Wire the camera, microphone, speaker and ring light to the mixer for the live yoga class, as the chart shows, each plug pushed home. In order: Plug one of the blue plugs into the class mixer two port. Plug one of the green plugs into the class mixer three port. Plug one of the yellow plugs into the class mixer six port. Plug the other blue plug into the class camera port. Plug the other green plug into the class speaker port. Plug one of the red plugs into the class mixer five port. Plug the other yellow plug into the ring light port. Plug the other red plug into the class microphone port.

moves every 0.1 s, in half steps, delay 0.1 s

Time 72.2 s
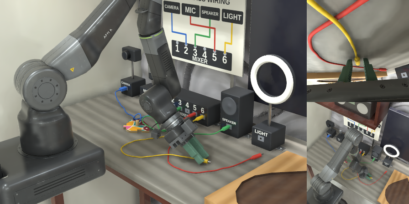C521 R531668555562571465549500587016e494532580

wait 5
R497498501
hold
hold
hold
R500480500
R502458501500498500500
R511432502499488497500
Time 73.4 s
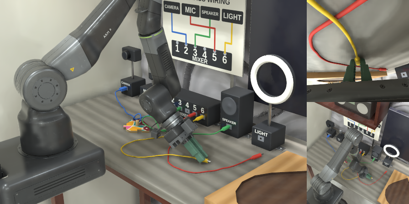C521 R532665555562571465549500587011e492527578

R526418504497478493500
R537434509497468493500
R545462512499458494500
R546482513499452497500
R543490515499448497500
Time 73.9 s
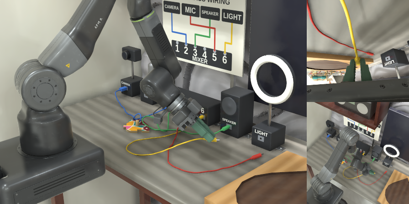C521 R540650557572568483523500597011e484517569

R542498517499446497500
R545502519500446500500
R544504516500448500500
R543504515500448500500
R539508517501446498500
